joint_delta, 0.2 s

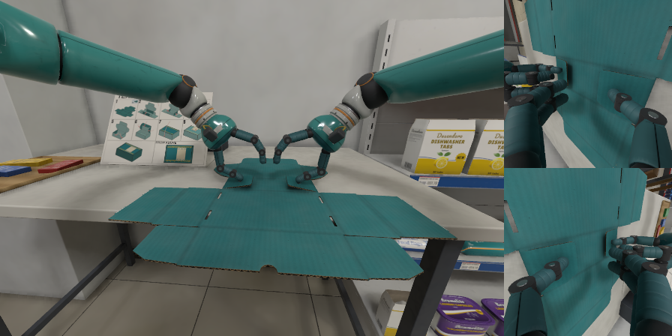R joints 95 43 -75 55 129 -62 -71, 636 -44 52, 0 68 -74, 0 74 68, 58, tips 0 -37 145, 12 38 147, -12 38 147. L joints 95 43 -76 55 128 -62 -71, 641 55 51, 1 -66 -75, -1 75 -66, 59, tips 0 38 145, 12 -38 146, -12 -38 147. Torso joints 431. Base. Head 5 18. Camera 196 9 190, 95 9 -30, 9 -100 0

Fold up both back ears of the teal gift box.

R500497502496499500499501t500500501i500500500m500500500 L499498502498499500499499t500500500i500500500m500500500 B500500500
